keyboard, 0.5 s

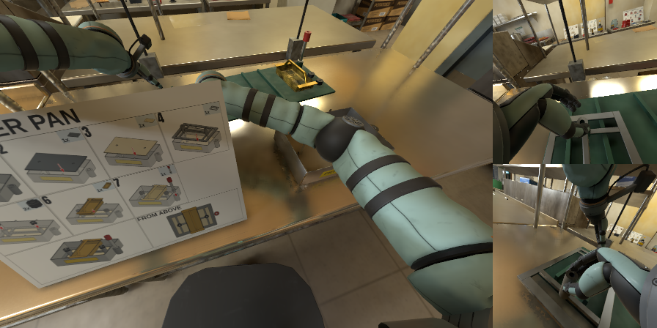R -226 342 376, -50 85 -17, -60 -21 77, 13, tips 12 25 105, 20 52 106, 5 51 105. L -297 305 529, 36 87 34, 72 -2 -70, 32, tips 13 -17 105, 20 -61 105, 6 -62 105. Base. Camera 1285, 1 83 56, 100 -2 0

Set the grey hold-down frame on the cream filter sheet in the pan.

R> r2 s1 x13 thumb 0 -3 2 index 0 1 0 middle 0 2 2 L> r1 s1 x1
